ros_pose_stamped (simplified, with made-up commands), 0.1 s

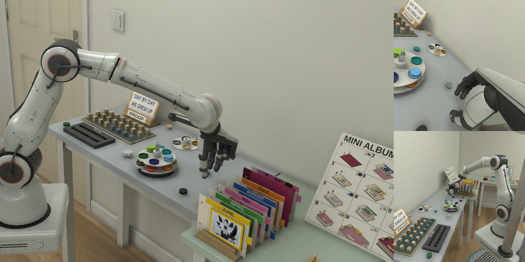R 659 47 873, -1 0 -100, 61 79 -1, 42, tips 21 35 177, 34 98 178, 8 98 178, -14 57 92, -30 55 84. Base. Camera 333 -1245 1595, 19 90 -40, 98 -17 8
pose: {position: {x: 0.6593, y: 0.0466, z: 0.8728}, orientation: {x: -0.322, y: -0.947, z: 0.003, w: 0.003}}
gripper: {position: 0.0422}
thumb: {thumb_x: 0.0214, thumb_y: 0.0346, thumb_z: 0.1770}
index: {index_x: 0.0336, index_y: 0.0979, index_z: 0.1780}
middle: {middle_x: 0.0085, middle_y: 0.0984, middle_z: 0.1783}
ring: {ring_x: -0.0139, ring_y: 0.0568, ring_z: 0.0920}
little: {little_x: -0.0304, little_y: 0.0555, little_z: 0.0837}
base: {forward: 0.0000, left: 0.0000, turn_left: 0.000}

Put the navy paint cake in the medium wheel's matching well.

pose: {position: {x: 0.6887, y: 0.0204, z: 0.8559}, orientation: {x: -0.307, y: -0.952, z: 0.003, w: -0.001}}
gripper: {position: 0.0420}
thumb: {thumb_x: 0.0214, thumb_y: 0.0343, thumb_z: 0.1770}
index: {index_x: 0.0335, index_y: 0.0975, index_z: 0.1780}
middle: {middle_x: 0.0084, middle_y: 0.0985, middle_z: 0.1782}
ring: {ring_x: -0.0140, ring_y: 0.0574, ring_z: 0.0935}
little: {little_x: -0.0300, little_y: 0.0557, little_z: 0.0836}
